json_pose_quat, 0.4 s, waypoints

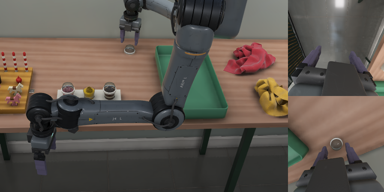R 272 -521 72, 0 1 -100, 99 -17 0, 59. L 438 335 160, 0 0 -100, 0 -100 0, 94. Base. Camera 135 1137 1132, 2 -76 -64, -99 -8 7
{"right": {"position": [0.272, -0.521, 0.072], "rotation": [0.003, -0.764, -0.645, -0.002], "gripper": 0.059}, "left": {"position": [0.438, 0.335, 0.160], "rotation": [0.001, 1.000, 0.000, 0.000], "gripper": 0.094}, "base": [0.000, 0.000, 0.000]}

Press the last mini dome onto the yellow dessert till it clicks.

{"right": {"position": [0.270, -0.534, 0.063], "rotation": [0.001, -0.764, -0.645, -0.001]}, "left": {"position": [0.438, 0.336, 0.160], "rotation": [0.000, 1.000, 0.000, 0.000]}}
